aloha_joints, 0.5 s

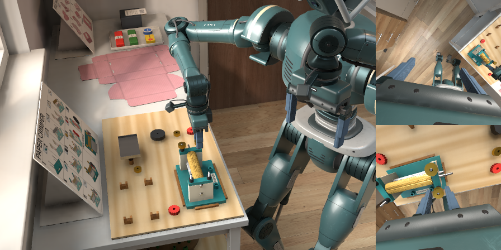R joints 65 71 -83 133 -108 83 94, 312 -257 130, 0 1 -100, -52 -85 -1, 32. L joints 138 44 -107 96 -55 104 -129, 405 218 478, 0 0 -100, 0 -100 0, 110. Torso joints 415. Base. Camera 1103 657 1065, -51 -63 -58, -75 66 -4
[2.408, 0.773, -1.862, 1.676, -0.953, 1.820, -2.246, 1.00, 1.127, 1.233, -1.452, 2.322, -1.877, 1.445, 1.647, 0.29, 0.415, 0.000, 0.000, 0.000]

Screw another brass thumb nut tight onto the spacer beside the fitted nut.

[2.408, 0.773, -1.862, 1.675, -0.953, 1.821, -2.247, 1.00, 1.181, 1.228, -1.510, 2.321, -1.873, 1.442, 0.542, 0.29, 0.414, 0.000, 0.000, 0.000]
